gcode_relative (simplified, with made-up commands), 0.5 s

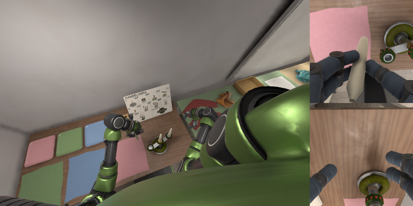R 332 -391 199, -1 21 -98, -100 -8 0, 63, tips 0 -41 145, 12 39 147, -12 40 147. L 339 19 328, 1 4 -100, -21 -98 -4, 6, tips 0 12 144, 12 -11 146, -12 -12 146. Base. Head -20 58. Camera 97 -24 1039, 50 -18 -85, -34 -94 0

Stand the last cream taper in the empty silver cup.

T1 G91 G1 X0.0 Y0.0 Z0.0 A0.0 B0.0 C0.0 S63.6
T2 G91 G1 X-54.6 Y-50.6 Z-17.1 A-0.4 B-0.2 C-8.3 S0.0
